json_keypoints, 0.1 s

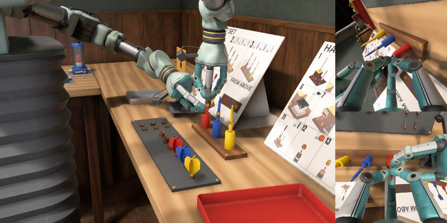R 599 -38 894, -1 10 -99, 61 79 7, 1, tips 0 -8 146, 8 2 146, -8 6 147. L 596 -19 853, 19 -91 -38, -7 37 -93, 0, tips 0 7 146, 8 -3 147, -8 -3 147. Base. Camera 82 -823 1164, 42 85 -32, 89 -45 -1
{"right": {"points": [599.9, -50.1, 1013.1, 592.1, -46.5, 893.0, 605.0, -29.7, 894.5], "thumb": [0.0, -7.5, 145.9], "index": [7.8, 1.8, 145.8], "middle": [-8.0, 6.5, 146.9]}, "left": {"points": [573.2, 90.4, 898.4, 594.8, -14.7, 843.8, 596.2, -22.3, 862.6], "thumb": [0.0, 7.2, 145.7], "index": [7.8, -2.6, 147.0], "middle": [-8.4, -3.4, 147.1]}, "base": [0.0, 0.0, 0.000]}

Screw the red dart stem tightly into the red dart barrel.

{"right": {"points": [599.8, -50.4, 1012.8, 590.9, -47.0, 892.6, 605.9, -30.2, 894.1], "thumb": [0.0, -9.1, 145.9], "index": [9.3, 2.9, 145.8], "middle": [-9.0, 7.5, 147.0]}, "left": {"points": [572.9, 89.0, 898.4, 594.5, -16.3, 844.0, 595.9, -23.7, 862.5], "thumb": [0.0, -3.2, 141.6], "index": [-6.7, 3.9, 139.0], "middle": [5.1, 3.0, 139.1]}}
